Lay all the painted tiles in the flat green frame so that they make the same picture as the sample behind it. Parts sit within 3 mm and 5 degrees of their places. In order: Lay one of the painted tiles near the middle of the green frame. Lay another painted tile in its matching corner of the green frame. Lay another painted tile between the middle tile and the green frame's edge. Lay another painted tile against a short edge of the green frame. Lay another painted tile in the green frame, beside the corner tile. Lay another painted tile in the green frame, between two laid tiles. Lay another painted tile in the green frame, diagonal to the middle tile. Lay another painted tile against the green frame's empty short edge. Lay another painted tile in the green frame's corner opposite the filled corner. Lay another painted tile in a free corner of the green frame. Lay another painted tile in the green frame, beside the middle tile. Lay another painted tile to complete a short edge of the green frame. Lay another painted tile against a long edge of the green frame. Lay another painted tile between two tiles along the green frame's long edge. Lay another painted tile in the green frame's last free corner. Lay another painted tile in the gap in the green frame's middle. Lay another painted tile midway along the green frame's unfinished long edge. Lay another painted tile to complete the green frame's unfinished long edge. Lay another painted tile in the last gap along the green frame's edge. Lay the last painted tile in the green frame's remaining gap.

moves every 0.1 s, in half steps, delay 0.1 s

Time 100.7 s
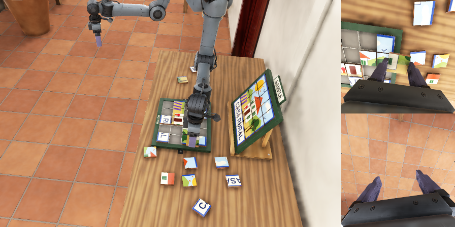C545 R397730641500600500525500403094e486684655 L530736456501600500486500401054e550691546

L445514588500496502500e534494563
L452518575502496500500
L466524560502496500500
L477518538
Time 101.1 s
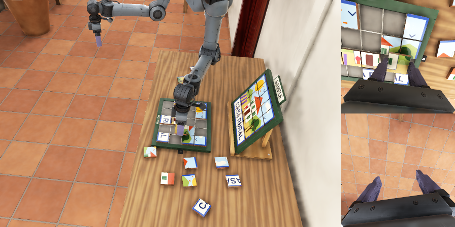C545 R397730642500600500525500403094e486684655 L519741474501600500489500401054e557690557

L486510521
L494506506
L498504500
L500504500
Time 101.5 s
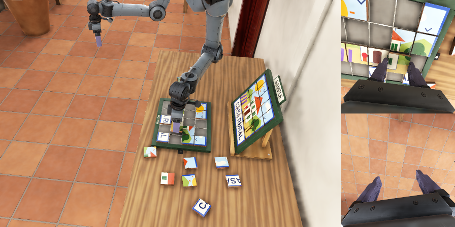C545 R397730641500600500525500403094e486684655 L516743478500600500490500400054e558690558

hold
hold
L500500498
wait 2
L500504500
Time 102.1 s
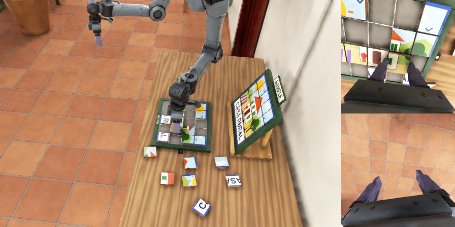C545 R397730641500600500525500403094e486684655 L516744478500600500490500400054e558690558

L498510500500498500500
L498510498
L500508498
L500506500
